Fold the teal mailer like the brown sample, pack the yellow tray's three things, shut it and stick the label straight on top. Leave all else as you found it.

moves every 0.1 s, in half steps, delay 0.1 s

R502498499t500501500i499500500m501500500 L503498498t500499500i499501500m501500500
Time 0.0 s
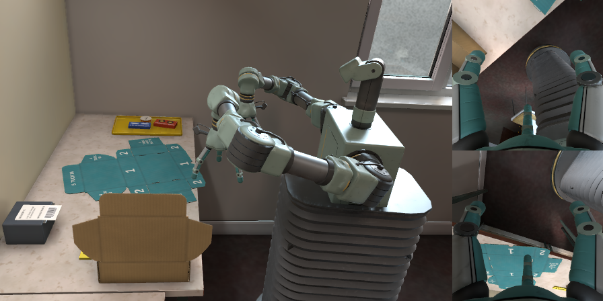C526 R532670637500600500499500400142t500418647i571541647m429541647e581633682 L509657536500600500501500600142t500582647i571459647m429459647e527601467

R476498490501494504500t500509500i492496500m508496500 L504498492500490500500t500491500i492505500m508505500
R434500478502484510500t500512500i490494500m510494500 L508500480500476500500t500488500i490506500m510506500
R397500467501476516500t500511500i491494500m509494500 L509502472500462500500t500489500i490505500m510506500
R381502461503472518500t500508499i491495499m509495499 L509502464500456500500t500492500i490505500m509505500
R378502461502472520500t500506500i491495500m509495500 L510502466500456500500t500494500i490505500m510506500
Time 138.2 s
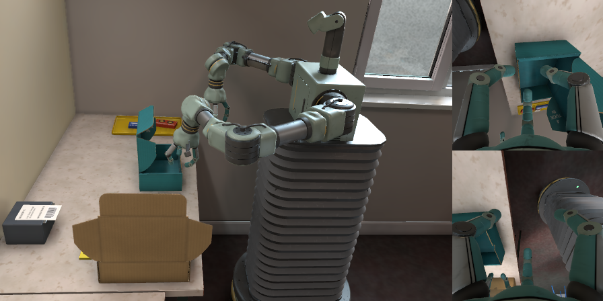C526 R501662648500600500591499459099t500443647i549529647m450529646e517606716 L474672577477594524423498436050t500533646i529484647m471483646e525616503

hold
R503496498
hold
hold
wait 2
B500499505
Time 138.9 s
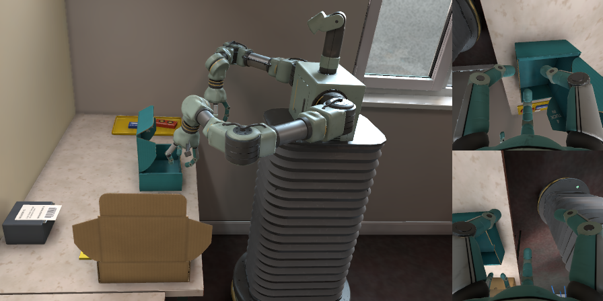C526 R501662647500600500591500459099t500443647i549529647m450529646e517606716 L474672577477594524423497436050t500533646i529484647m471483646e525616503

B501497515
B502495528
B503494539
B503492550
B503491558
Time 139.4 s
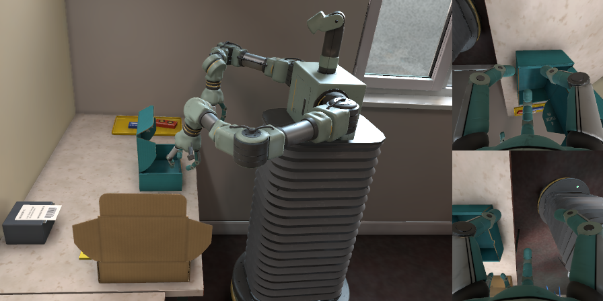C526 R497662641500600499594500466099t500443647i549529647m450529646e508606711 L476672569475594522428497431050t500533646i529484647m471483646e532616499

B504490566
B505489571
B505487576
B505487578
B505488578
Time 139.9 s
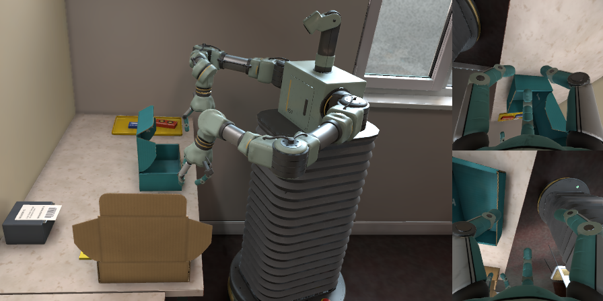C526 R489662618500600500600500491099t500443647i549529647m450529646e482606688 L486672543470594515448497415050t500533646i529484647m471483646e558616489

B505488576
B505488572
R503498501 B505489566
B504491559
B503492550
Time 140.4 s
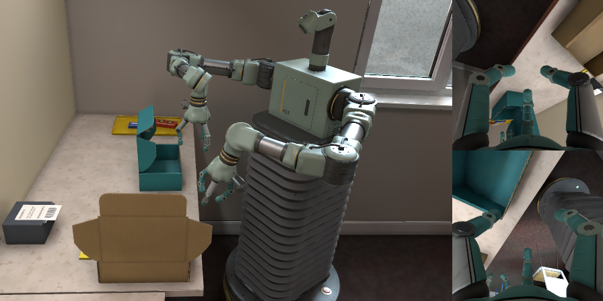C526 R487662592501600500598499518099t500443647i549529647m450529646e461606657 L505672518467594507473498404050t500533646i529484647m471483646e589616487

B502494540
B502495529
B501497518
hold
hold
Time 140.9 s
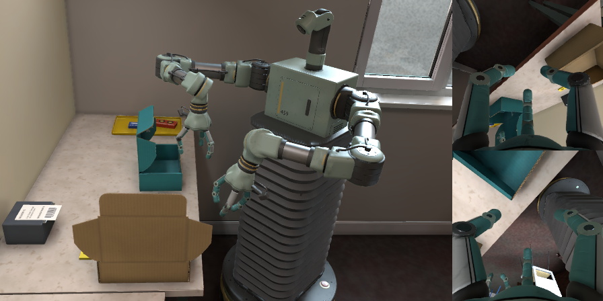C526 R489662579501600500595499532099t500443647i549529647m450529646e454606640 L517672508467594502487498401050t500533646i529484647m471483646e605616489

hold
hold
hold
R481496540500492500500
R462492578500484500500
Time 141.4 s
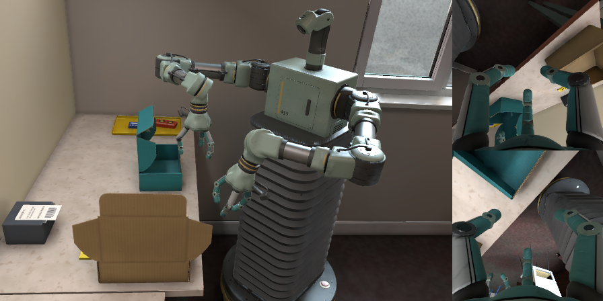C526 R488662580501600500594499533099t500443647i549529647m450529646e454606642 L517672508467594502487498401050t500533646i529484647m471483646e604616489

R448490607498478501500
R448490614498476501500
R449490616498476501500
R452490614500476500500
R457494613501476502500
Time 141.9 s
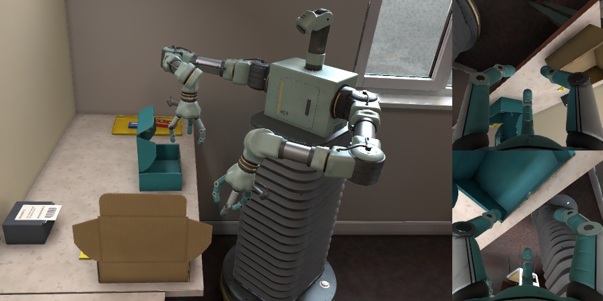C526 R477660603500600499588501548099t500443647i549528647m450529646e455605667 L517672509467594502487497401050t500533646i529484647m471483646e604616489

R459496613501476502500
R462500617501474502500
R466504619500474500500
R468512619500474500500
R470516618501476502500
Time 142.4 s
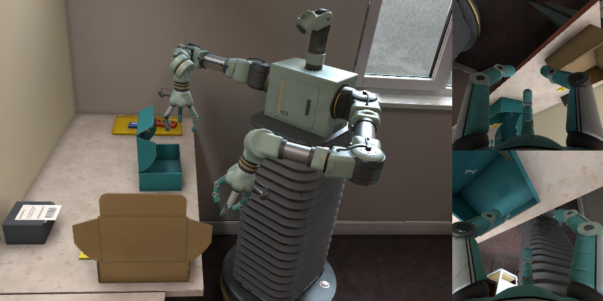C526 R468661629500600498577501564099t500443647i549528647m450529646e467608697 L517672509467594502487497401050t500533646i529484647m471483646e604616489

R472520617499474503500
R473524616499474503500e587522586
R475528615499474503500
R475530615501474502500
R475532615501474502500
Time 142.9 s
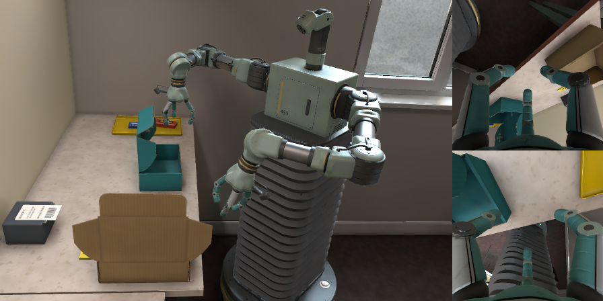C526 R461668658499600498561502579099t500443647i549528647m450529646e491613723 L517672509467594502487497401050t500533646i529484647m471483646e604616489

R473534616500474500500e575502548
R472534614500474500500e566502539
R471536613499474503500e558498531
R468534612499474503500e549494525
R467534613499474503500e540494519
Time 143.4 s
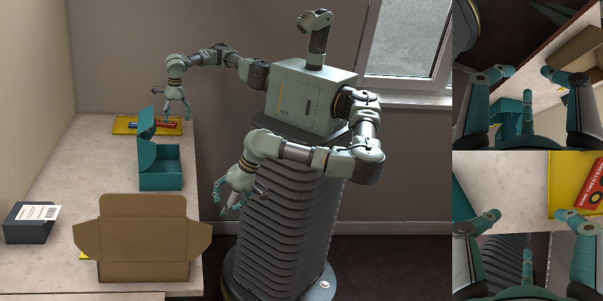C526 R455675681500600497546503589099t500443647i549528647m450529646e505613731 L517672509467594502487497401050t500533646i529484647m471483646e604616489

R467532613501474502500e528500512
R465532614501474502500
R464530613501474502500
R465530614499474503500
R468532612499474503500e496506498
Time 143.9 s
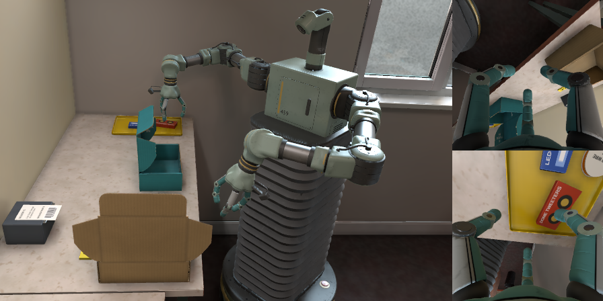C526 R446683707500600497528503596099t500443647i549528647m450529646e512612734 L517672509467594502487497401050t500533646i529484647m471483646e604616489

R472530607499474503500e489508495
R483520573501482502500e489510495
hold
hold
hold
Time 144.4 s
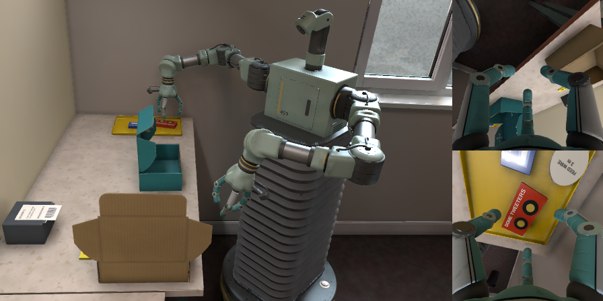C526 R442689724500600496514504599099t500443647i549528647m450529646e510613733 L516672509467594502487497401050t500533646i529484647m471483646e604617489

R503496501500500500500
hold
hold
R498522497t500499500i499500500m501499500
R495544496500498500500t500500499i500500499m501500500
